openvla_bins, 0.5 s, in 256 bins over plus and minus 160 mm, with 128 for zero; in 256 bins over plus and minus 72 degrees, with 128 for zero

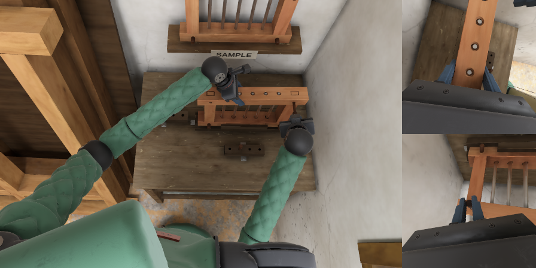R 355 -60 1094, 24 -41 88, -94 12 31, 14. L 152 -148 1124, 52 30 80, 1 93 -36, 56. Base. Camera 1271, 0 -35 -94

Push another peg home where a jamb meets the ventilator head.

129 96 141 128 128 128 0 128 128 128 128 128 128 106 128 128 128
